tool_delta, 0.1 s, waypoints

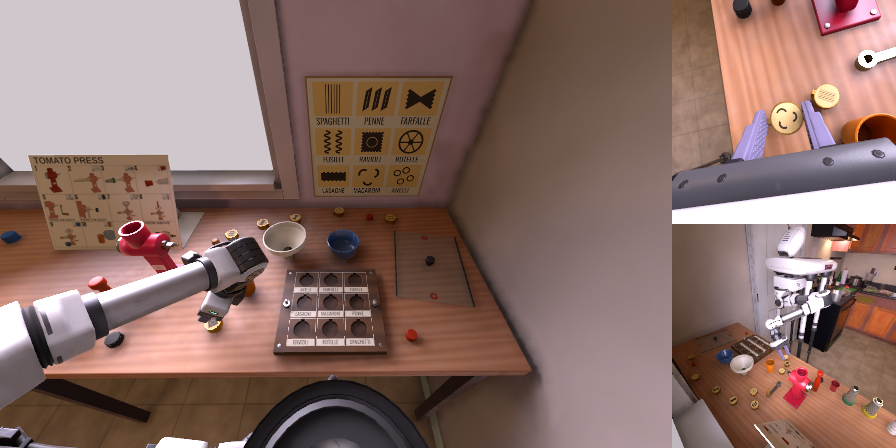R -298 527 279, -59 81 0, 2 1 100, 42. Base. Head 0 43. Camera 609, 0 68 73, 100 0 0

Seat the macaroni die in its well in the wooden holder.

R497500498500499501490 B500500500 E499499
